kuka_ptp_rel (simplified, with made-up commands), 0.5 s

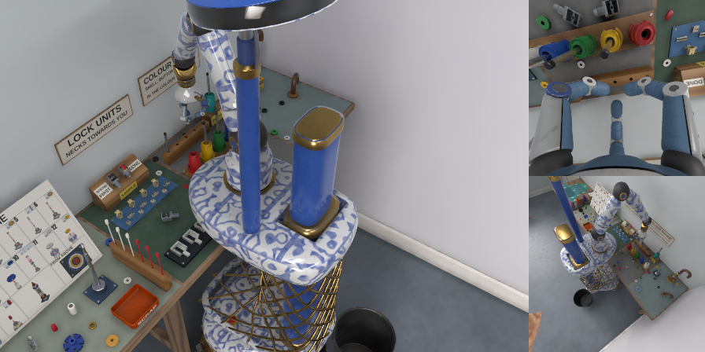R joints 13 25 -9 120 6 36 -76, 422 -140 183, -1 0 -100, 65 76 0, 23, tips 0 -20 133, 17 10 133, -17 10 133. Torso joints 584. Base. Camera -625 876 1376, 40 -56 -72, -81 -58 0

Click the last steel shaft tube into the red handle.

PTP_REL {A1 -12.82, A2 5.95, A3 -2.68, A4 -5.29, A5 3.89, A6 -0.60, A7 26.36}
GRIP(23.4)
